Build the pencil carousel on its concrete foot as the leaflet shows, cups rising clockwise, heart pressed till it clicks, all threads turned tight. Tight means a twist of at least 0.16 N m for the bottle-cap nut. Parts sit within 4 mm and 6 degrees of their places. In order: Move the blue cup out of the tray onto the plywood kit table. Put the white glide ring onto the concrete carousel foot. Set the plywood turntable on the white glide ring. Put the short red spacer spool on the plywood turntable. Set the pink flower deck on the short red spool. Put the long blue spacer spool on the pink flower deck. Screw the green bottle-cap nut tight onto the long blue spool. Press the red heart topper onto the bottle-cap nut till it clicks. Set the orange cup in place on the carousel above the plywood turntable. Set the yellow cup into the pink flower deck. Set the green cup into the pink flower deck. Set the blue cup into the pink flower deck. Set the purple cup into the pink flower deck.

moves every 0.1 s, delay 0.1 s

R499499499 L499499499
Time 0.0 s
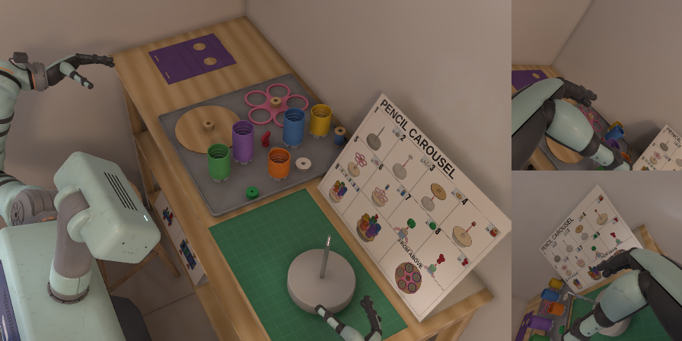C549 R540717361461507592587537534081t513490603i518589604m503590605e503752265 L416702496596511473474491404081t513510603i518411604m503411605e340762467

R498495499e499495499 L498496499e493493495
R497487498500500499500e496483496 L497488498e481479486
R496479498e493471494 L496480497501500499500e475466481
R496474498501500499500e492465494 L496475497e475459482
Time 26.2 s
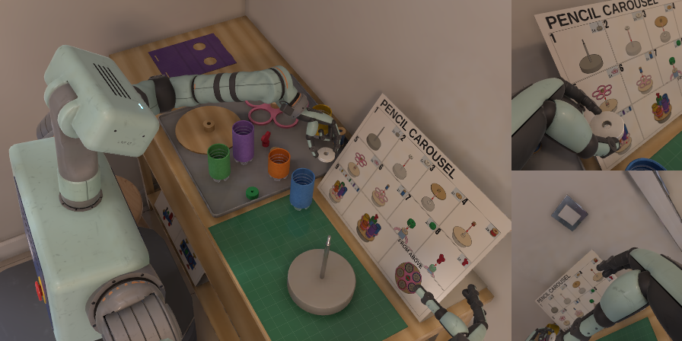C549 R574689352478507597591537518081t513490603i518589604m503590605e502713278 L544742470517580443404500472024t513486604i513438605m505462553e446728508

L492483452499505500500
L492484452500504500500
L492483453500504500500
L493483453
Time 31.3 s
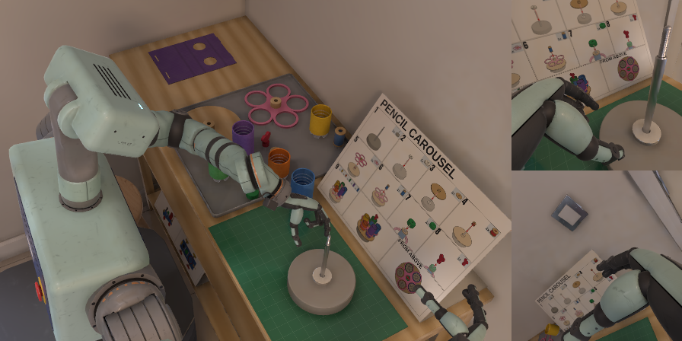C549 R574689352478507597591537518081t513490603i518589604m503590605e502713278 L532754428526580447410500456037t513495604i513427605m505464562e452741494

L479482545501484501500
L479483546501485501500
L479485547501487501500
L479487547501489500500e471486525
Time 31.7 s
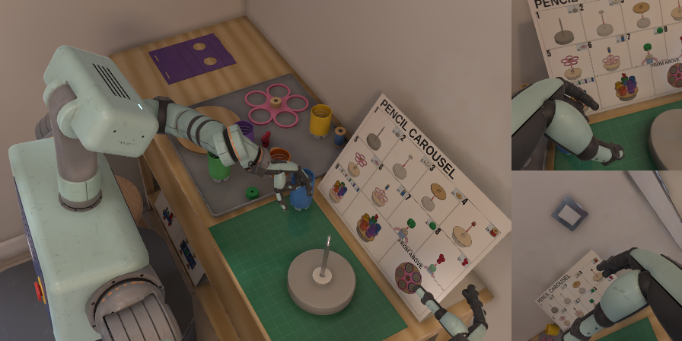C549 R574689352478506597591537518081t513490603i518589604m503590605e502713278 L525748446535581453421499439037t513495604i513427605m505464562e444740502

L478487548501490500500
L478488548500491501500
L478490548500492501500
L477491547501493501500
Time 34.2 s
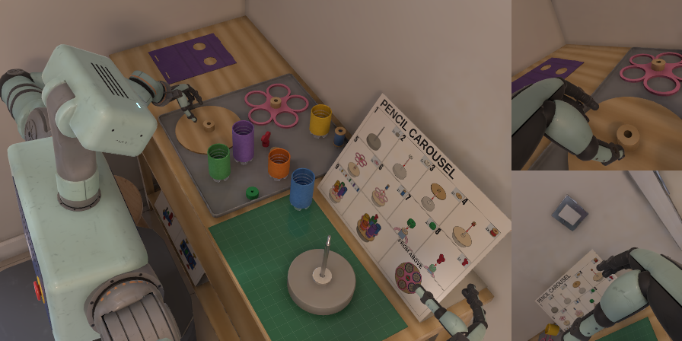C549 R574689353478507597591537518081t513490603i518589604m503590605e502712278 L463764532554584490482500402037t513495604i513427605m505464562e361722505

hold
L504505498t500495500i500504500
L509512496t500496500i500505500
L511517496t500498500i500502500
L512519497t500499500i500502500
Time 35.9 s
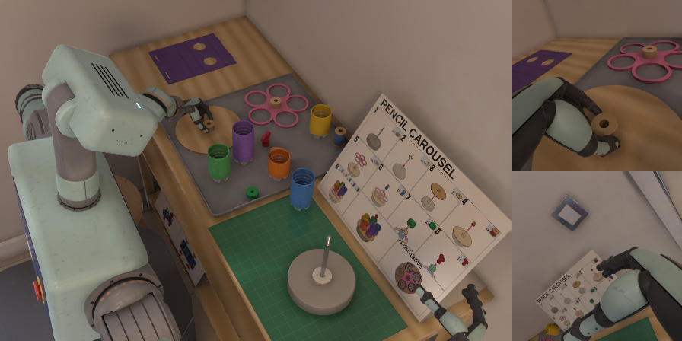C549 R574689353478507597591537518081t513490603i518589604m503590605e502713278 L470775530554584490482500402020t513484605i513439605m505464562e368733505

Lt500496500i500505500
Lt499500500
Lt500493498i501508498m500500499
Lt501485496i502515495m500500497
Lt502478494i503520493
Li503518494m500500497
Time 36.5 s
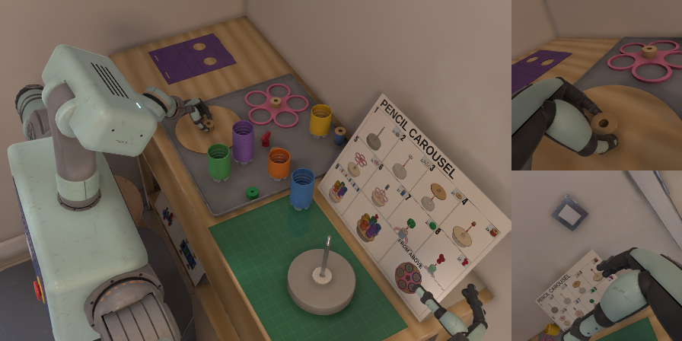C549 R574689353478507597591537518081t513490603i518589604m503590605e502713278 L470775530554584490482500402016t513482604i513443605m505464561e368733505

Li503519494m500500497
hold
L499499499m500500497
hold
L499498499
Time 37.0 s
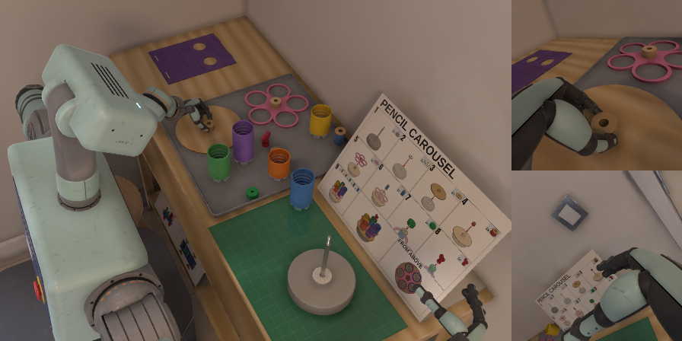C549 R574689353478507597591537518081t513490603i518589604m503590605e502713278 L470775530554584490482500402015t513481604i514443605m505463557e368733505

Lm500500498
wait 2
L499496500m500499498
L499493499
L499486499
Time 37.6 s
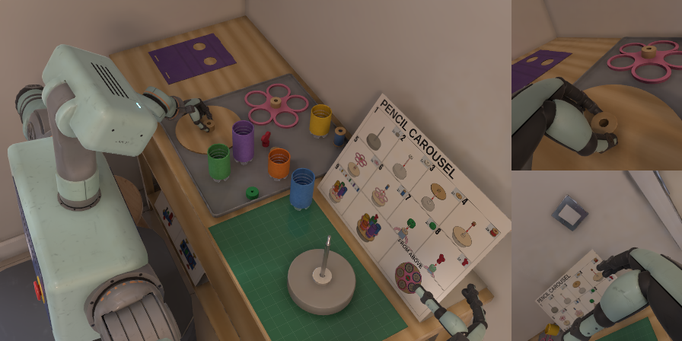C549 R574689353478507597591537518081t513490603i518589604m503590605e502713278 L470774530554584490482500402015t513481604i514443605m505463554e368733505

L500478500e500484509
L500468500
L502458499500501500500
L505451497
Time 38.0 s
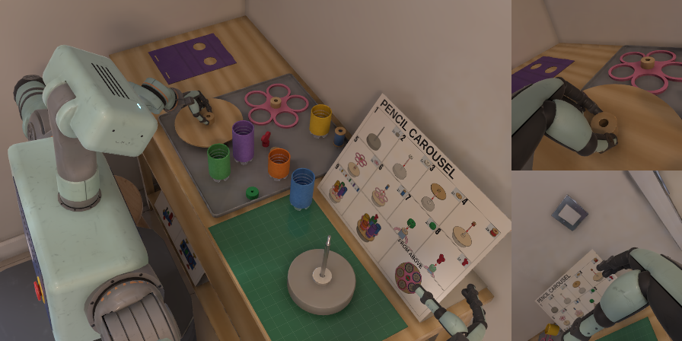C549 R574689353478507597591537518081t513490603i518589604m503590605e502713278 L470765530554584490483500402016t513481604i514443605m505462553e368727508

L508449496
L513450493500501500500t503480494
L520455489500503500500
L529465483500505500500
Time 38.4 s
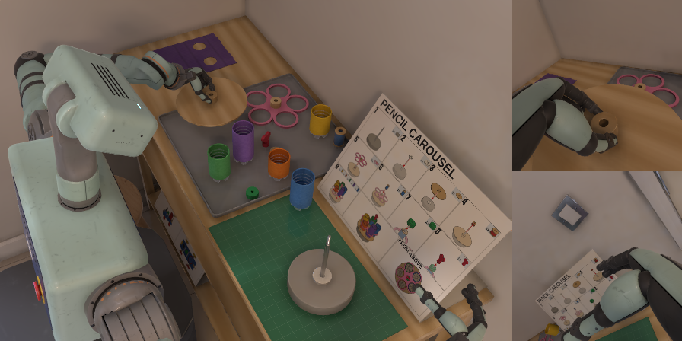C549 R574689353478507597591537518081t513490603i518589604m503590605e502713278 L474744528554584490481500402016t513481604i514443605m505462553e372713514

L534476477500507500500
L536487471500509499500
L535494466500511499500
L533496461500514500500
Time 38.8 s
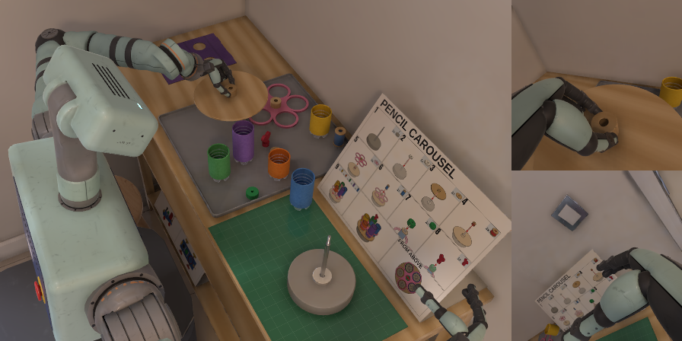C549 R574689353478507597591537518081t513490603i518589604m503590605e502713278 L491733516552584484470500405015t514481604i514443605m505462553e391707522

L530496458499516500500
L527494456499516499500
L525492454500517499500
L522491453500517499500
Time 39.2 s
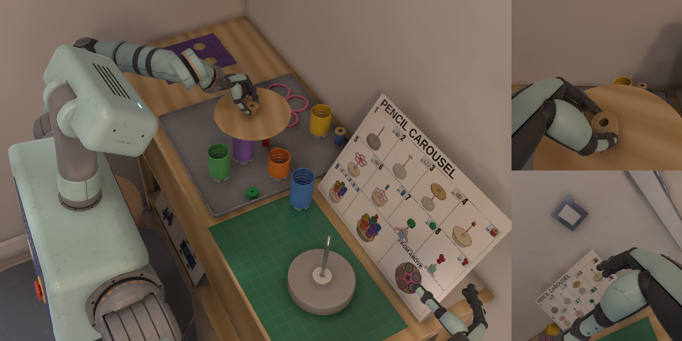C549 R574689353478507597591537518081t513490603i518589604m503590605e502713278 L502732500547584474452500412015t514481604i514443605m505462553e404713523

L521490453499517500500e539513496
L520490454499517500500e541512493
L519490453499517499500
L518490453500516499500
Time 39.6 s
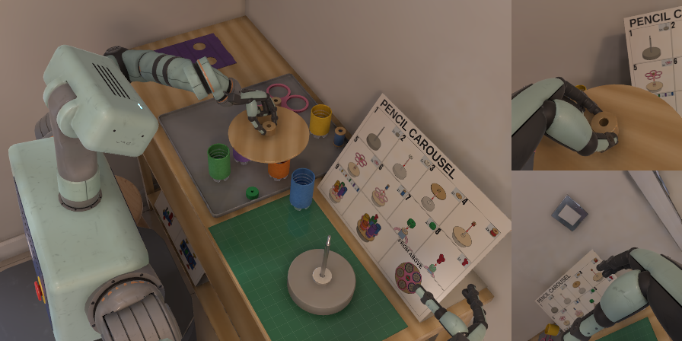C549 R574689353478507597591537518081t513490603i518589604m503590605e502713278 L513728476538584461429500430015t514481604i514443605m505462553e426718520

L518489453500515500500
L518490453499514500500
L519490453499513499500
L519491453499513499500e541504476
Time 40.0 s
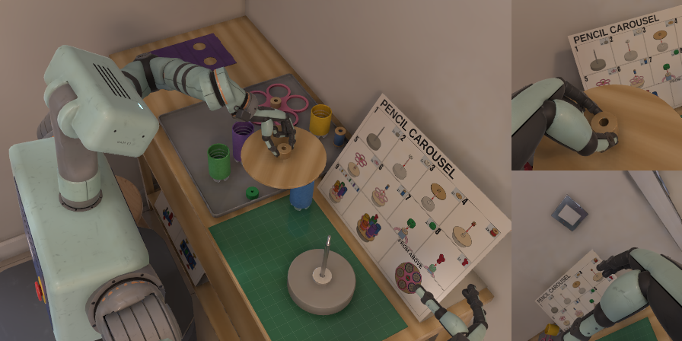C549 R574689352478507597591537518081t513490603i518589604m503590605e502713278 L521724455528584454415500447015t514481604i514443605m505462553e445718513

L519492453499512499500
L519493453500510499500
L519494453500509500500
L519496453499508500500
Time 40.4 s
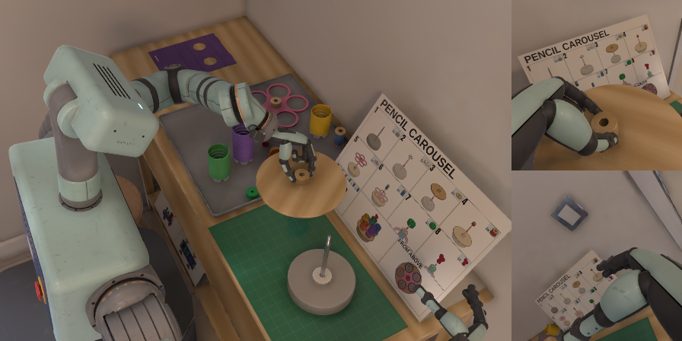C549 R574689352478507597591537518081t513490603i518589604m503590605e502713278 L528722436521584450408500461015t514481604i514443605m505462553e457717504

L520497454499507499500
L519499458499506499500
L516501464499505499500
L511504475499503499500
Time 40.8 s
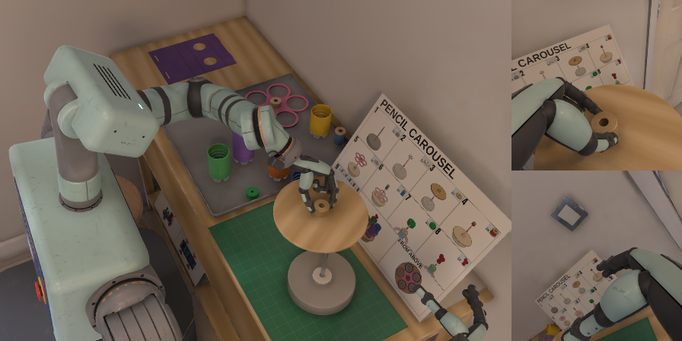C549 R574689352478507597591537518081t513490603i518589604m503590605e502713278 L537721416515584448404499472015t514481604i514443605m505462553e471716490

L506506485e506509485
L502503494
hold
hold
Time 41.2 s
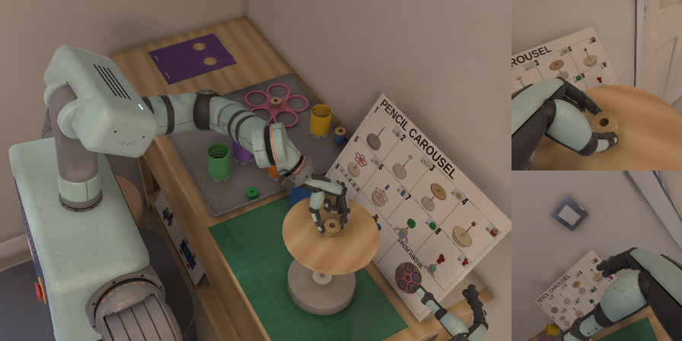C549 R574689352478507597591537518081t513490603i518589604m503590605e502712278 L540724408514584447403500474015t514481604i514443605m505462553e474717483

hold
hold
hold
L498498501
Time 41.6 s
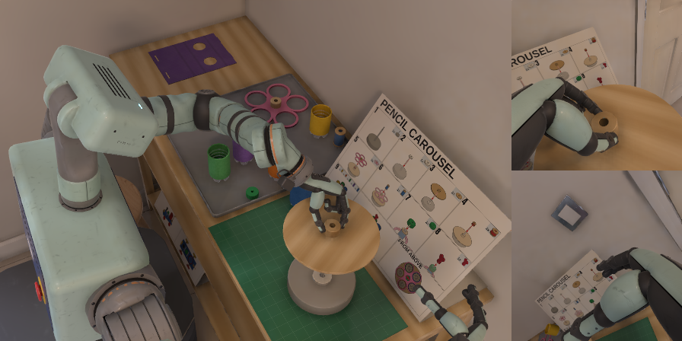C549 R574689352478507597591537518081t513490603i518589604m503590605e502713278 L540724408514584447403500474015t514481604i514443605m505462553e474718483

hold
hold
L498498501
hold
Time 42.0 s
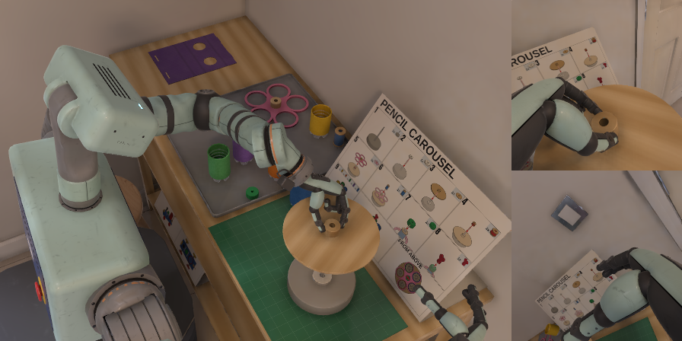C549 R574689352478507597591537518081t513490603i518589604m503590605e502713278 L540724408514584447403500474015t514481604i514443605m505462553e474718483

hold
L497501500501501500500
L496503500502501499500
L497505501502500499500
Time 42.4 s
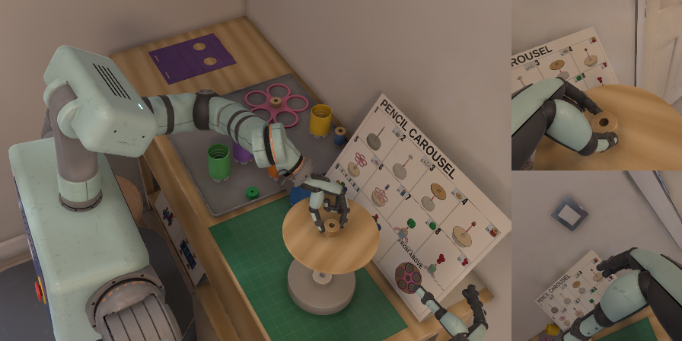C549 R574689352478507597591537518081t513490603i518589604m503590605e502713278 L540724408514584448403500475015t514481604i514443605m505462553e474718483

L498508501
L498512500
L498514500
L499517501
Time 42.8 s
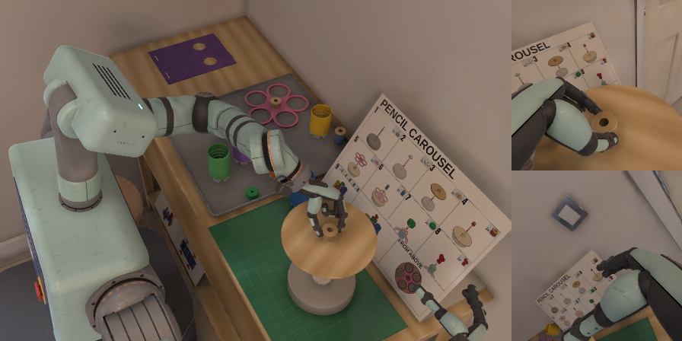C549 R574689352478507597591537518081t513490603i518589604m503590605e502713278 L540730408514585449403501475015t514481604i514443605m505462553e473722483

L499521501
L498527500
L498532500
L498537500
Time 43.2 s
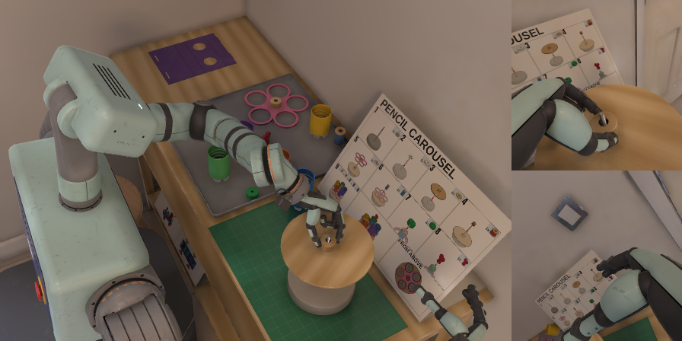C549 R574689352478507597591537518081t513490603i518589604m503590605e502713278 L540739408514585449403501475015t514480604i514443605m505462553e470727483

L498539500
L498538500
L498534501
L498525501
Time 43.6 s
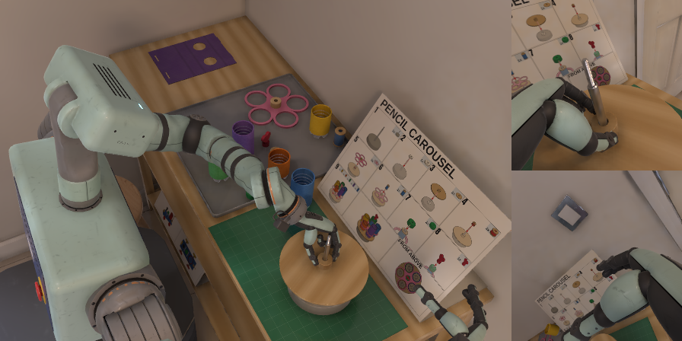C549 R574689352478507597591537518081t513490603i518589604m503590605e502713278 L540756408514585449403501475015t514480604i514443605m505462553e465737482

L498515500
L498506500
hold
L499499500
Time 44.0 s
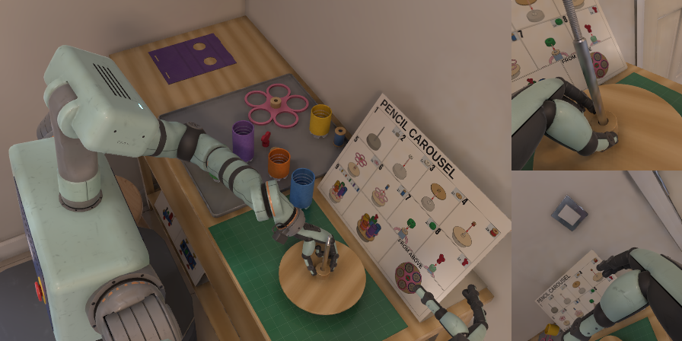C549 R574689352478507597591537518081t513490603i518589604m503590605e502713278 L540765408514585449403501475015t514480604i514442605m505462553e463742481

hold
Lt501486496i501516495
Lt500495499i500505499
L499498500t500501500i500499500
Lt500501500i501499500
Lt500502500i501498500
Lt500502500i501498500
L498497501t500505500i500494500m500500501
L498494502t499508500i499492500m500501505
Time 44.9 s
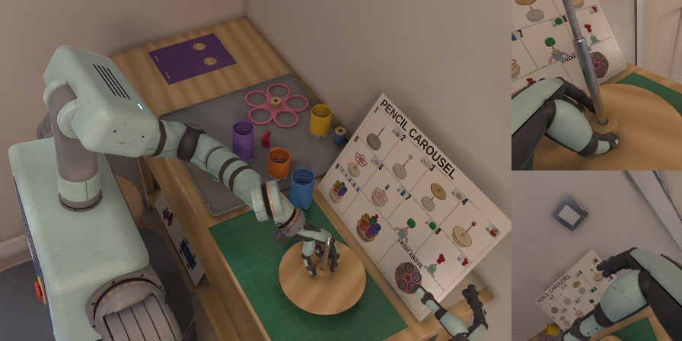C549 R574689352478507597591537518081t513490603i518589604m503590605e502713278 L540765408514585449403501475020t514483604i514439606m505462553e463742481

L498491504t499506500m500500505
L497484508t499504500m500500505
L495476513500499500500m500500505
L494468519500497500500e501483516
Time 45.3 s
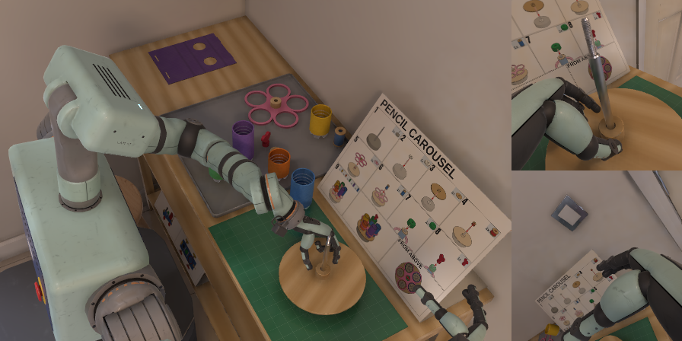C549 R574689352478507597591537518081t513490603i518589604m503590605e502713278 L539758411515585449403501474030t513490604i513432606m505463559e463739484

L494463525500495500500m500500503
L494461531501494500500
L494463535501493500500m500500501
L494468540501493501500
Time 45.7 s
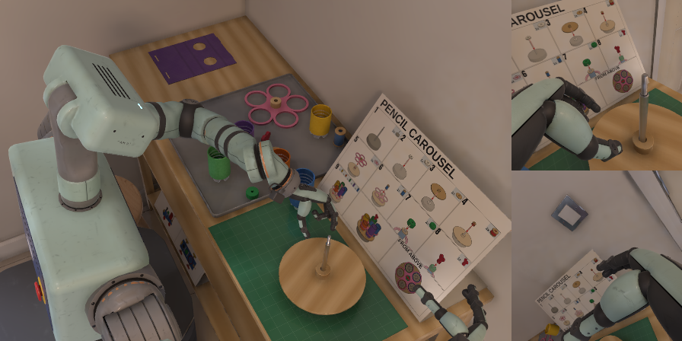C549 R574689352478507597591537518081t513490603i518589604m503590605e502713278 L537742425520585451406502465030t513490604i513432606m505463562e462730493

L494473543501494501500
L492480546501496501500
L491486549
L490491550501502500500
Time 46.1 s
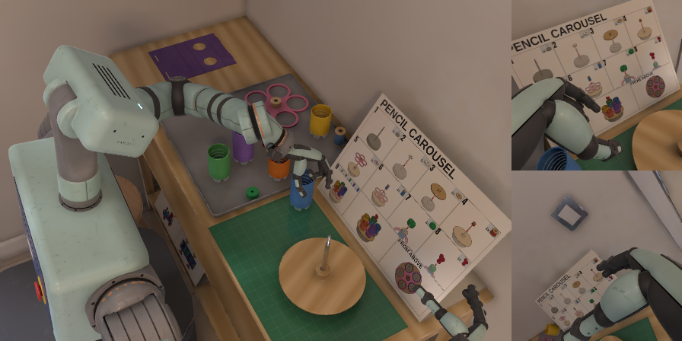C549 R574689352478506597591537518081t513490603i518589604m503590605e502713278 L535734442521586454409501460030t513490604i513432606m505463562e456724502

L489495549501505500500
L488501549501506501500
L487505549501507501500
L486508548500508501500
